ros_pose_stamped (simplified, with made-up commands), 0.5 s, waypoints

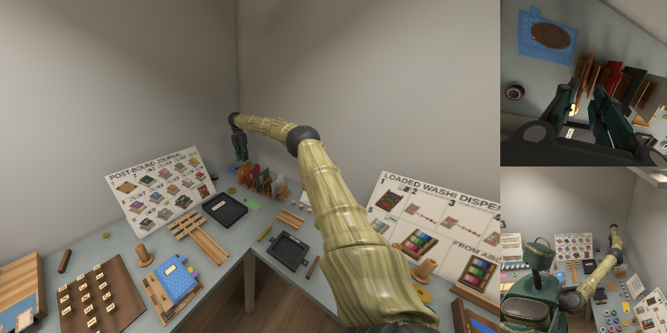R 959 -452 166, -16 -8 -98, -89 -42 18, 29. Base. Head -29 30. Camera 130 -45 634, 76 -42 -50, -49 -87 0
pose: {position: {x: 0.9589, y: -0.4521, z: 0.1664}, orientation: {x: 0.843, y: -0.531, z: -0.046, w: 0.078}}
gripper: {position: 0.0286}
base: {forward: 0.0000, left: 0.0000, turn_left: 0.000}
head: {pan: -0.507, tilt: 0.522}

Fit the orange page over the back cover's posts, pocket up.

pose: {position: {x: 0.9501, y: -0.4561, z: 0.1120}, orientation: {x: 0.844, y: -0.529, z: -0.047, w: 0.082}}
gripper: {position: 0.0166}
